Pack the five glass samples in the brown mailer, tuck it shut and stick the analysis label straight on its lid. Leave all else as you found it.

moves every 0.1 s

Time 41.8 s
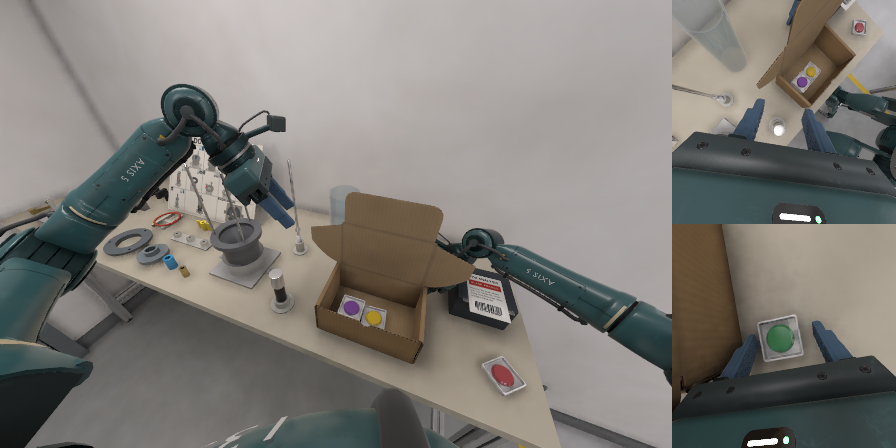C537 R552625347453586517535500594076e610569270 L479561341550586508515500401053e398557305 E513537

hold
hold
hold
hold
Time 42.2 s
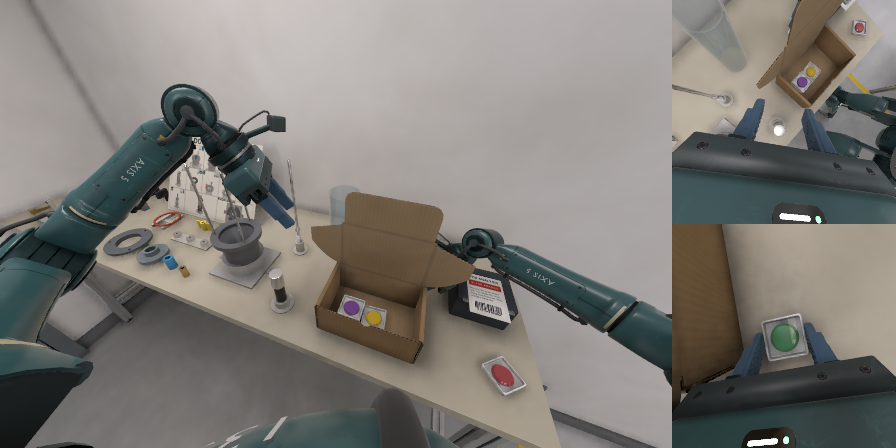C537 R552625347453586517534500594054e609569270 L479561341550586508515500401053e398557305 E513537

hold
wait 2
R502491501
R504481504
R511472510499499500500
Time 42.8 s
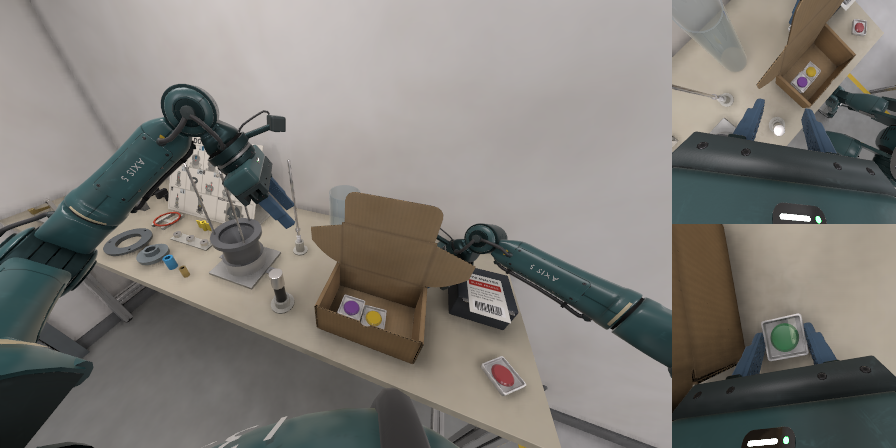C537 R553621348453586517535500594054e610567271 L479561341550586508515500401053e398557305 E513537

R518467515499498500500
R527464515499498500500
R532466509499498499500
R534474492
